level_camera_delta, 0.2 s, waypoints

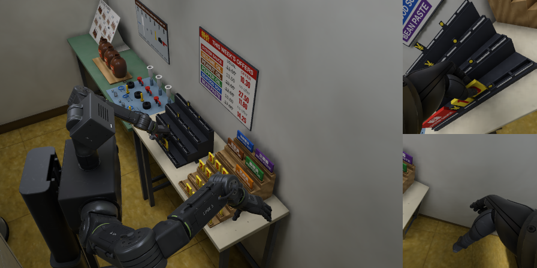R 157 938 663, 0 100 0, 98 0 19, 81, tips 13 -10 103, 18 89 104, 3 90 105, -11 90 102, -24 88 86. L -179 1272 1351, 4 100 3, -83 5 -55, 0, tips 13 -31 105, 14 -49 106, 6 -37 59, -8 -34 52, -18 -33 47. Base. Camera 1344, 0 67 74, 100 0 0

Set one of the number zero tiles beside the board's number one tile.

R500500500500500500500 L500506500500500500500t500496499i501504499m500500500r500500500l500500501 B500500500
